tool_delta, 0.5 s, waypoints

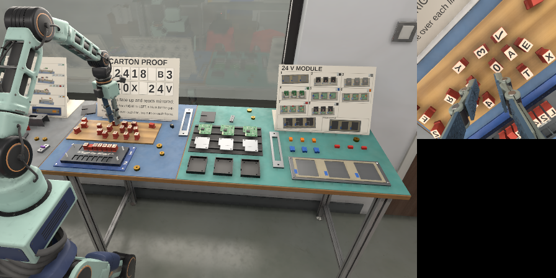R -443 676 1094, 0 100 0, 84 0 -54, 31. Base. Camera 746, -1 59 81, 100 2 0

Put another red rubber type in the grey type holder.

R553501501500501460500 B500500500
